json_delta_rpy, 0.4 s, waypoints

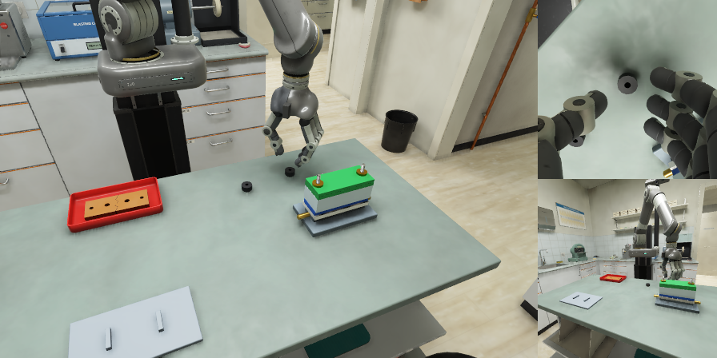R 448 322 79, 0 0 -100, 68 74 0, 40, tips 0 -33 176, 30 31 178, 0 30 178, -30 31 178. Base. Camera 1121 -7 545, -74 30 -60, 36 93 2

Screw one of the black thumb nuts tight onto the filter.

{"arm": {"position": {"x": 0.8, "y": -0.7, "z": -24.0}, "grip": 0.22, "thumb": {"thumb_x": 0.0, "thumb_y": 2.3, "thumb_z": 0.0}, "index": {"index_x": 0.0, "index_y": -1.0, "index_z": 0.0}, "middle": {"middle_x": 0.0, "middle_y": -1.1, "middle_z": 0.0}, "ring": {"ring_x": 0.0, "ring_y": -1.1, "ring_z": 0.0}}, "base": {"forward": -0.1, "left": 0.0, "turn_left": 0.0}}
